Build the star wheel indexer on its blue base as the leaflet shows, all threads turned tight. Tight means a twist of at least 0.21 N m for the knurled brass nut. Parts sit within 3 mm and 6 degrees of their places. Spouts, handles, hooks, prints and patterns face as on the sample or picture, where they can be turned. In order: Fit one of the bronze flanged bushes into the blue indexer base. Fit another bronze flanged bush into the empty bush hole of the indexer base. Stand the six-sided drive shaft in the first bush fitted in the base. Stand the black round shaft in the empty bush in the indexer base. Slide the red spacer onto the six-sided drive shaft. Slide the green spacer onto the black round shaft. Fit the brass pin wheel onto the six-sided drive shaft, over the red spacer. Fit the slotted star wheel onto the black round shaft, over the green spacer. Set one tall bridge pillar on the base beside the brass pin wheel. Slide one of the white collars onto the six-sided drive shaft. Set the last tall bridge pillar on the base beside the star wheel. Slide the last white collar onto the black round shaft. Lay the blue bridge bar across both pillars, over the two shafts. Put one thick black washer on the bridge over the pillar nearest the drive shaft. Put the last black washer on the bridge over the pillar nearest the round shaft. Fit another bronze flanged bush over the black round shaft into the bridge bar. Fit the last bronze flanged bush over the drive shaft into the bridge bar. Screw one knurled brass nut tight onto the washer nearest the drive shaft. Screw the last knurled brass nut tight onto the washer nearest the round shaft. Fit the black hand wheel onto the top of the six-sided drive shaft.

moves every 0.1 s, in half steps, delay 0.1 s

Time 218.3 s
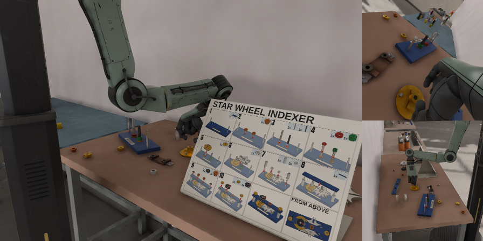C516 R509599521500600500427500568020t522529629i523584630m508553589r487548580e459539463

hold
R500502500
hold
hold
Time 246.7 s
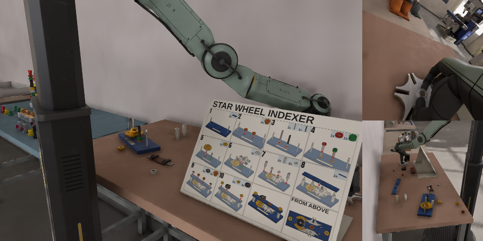C516 R614609438500600500515500401008t524535629i526571631m508552580r487549571e527515466

R501480513t499504497i501489495m500501497r500501497
R506472528501504498500t499500498i501492496
R506470549t499499499i501493497m500502499r500501498
R507470569500498500500i501492496r500501499
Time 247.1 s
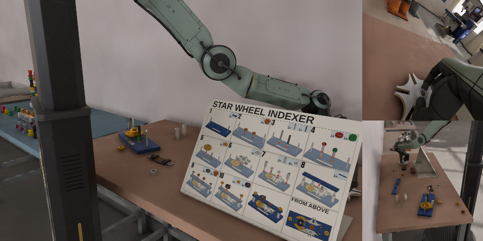C516 R614606441500600500512500401008t523534629i525571632m508553576r487551568e526516467

R504476584501492503500t499502498i501492496
R498482590502488501500t499505497i501492495
R489486593500484500500t500506497i502491495
R478488591500480500500t500506497i502490494
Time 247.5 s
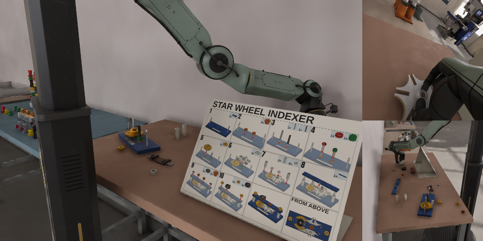C516 R615600459500600500517500401010t523533629i524570631m508555576r487551567e524517475

R471486588500476500500t500506496i503488493
R459488583502472501500i502488494
R449488574502470501500t499505497
R438486565500468500500
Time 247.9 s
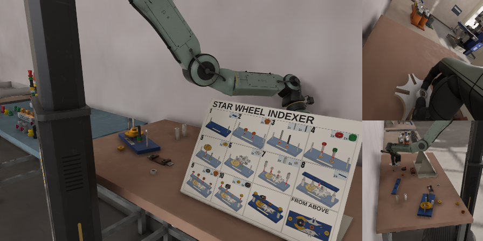C516 R608598478500600500534499406009t523535629i525571632m508555576r487551567e513524481

R430482555500466500500
R424480546502466501500
R418482542502466501500
R414482537502466501500
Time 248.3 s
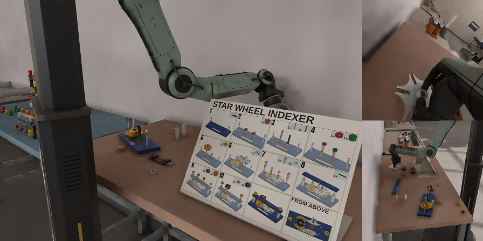C516 R593594491500600499557499418009t523535629i524571632m508555576r487551567e494533479

R417486532502468501500
R424494529502470501500
R436502528500472500500
R454510527500476500500
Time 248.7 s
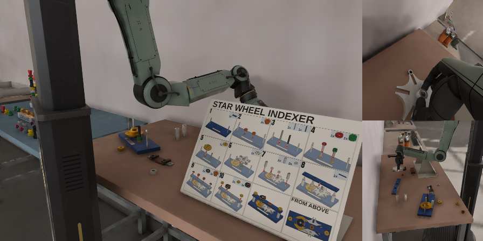C516 R575591499500600500575500434009t523535629i524571632m508555576r487551567e475539472

R471514522502484501500
R484514513502490501500
R492508509502494501500
hold
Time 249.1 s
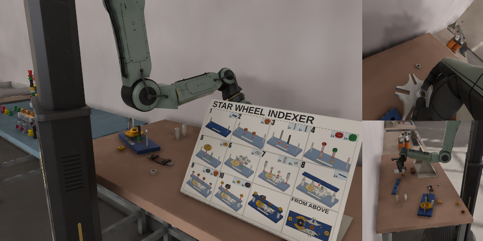C516 R568593503501600500584499445009t523535629i524571632m508555576r487551567e468540469

hold
hold
B497500500
B486500500
